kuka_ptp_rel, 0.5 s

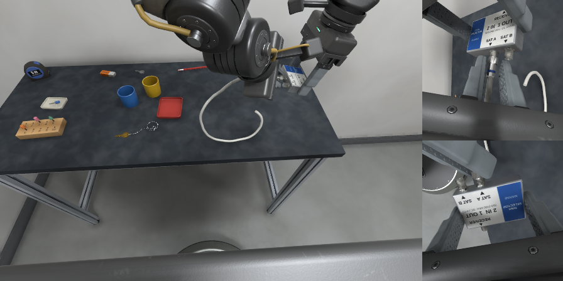R joints 127 38 -112 110 -70 32 75, 490 -228 1045, 0 22 -98, 100 -1 -1, 74. L joints 125 -6 -107 110 -42 -20 -86, 483 -173 1052, 50 -57 -66, -70 18 -69, 18. Torso joints 659. Camera 121 -4 1343, 57 -3 -82, -6 -100 0

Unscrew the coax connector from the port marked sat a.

R: PTP_REL {A1 0.10, A2 0.01, A3 0.06, A4 0.11, A5 -0.04, A6 0.04, A7 0.11}
R: GRIP(64.6)
L: PTP_REL {A1 0.26, A2 -3.61, A3 -5.13, A4 6.17, A5 1.24, A6 -21.58, A7 -6.52}
L: GRIP(0.4)
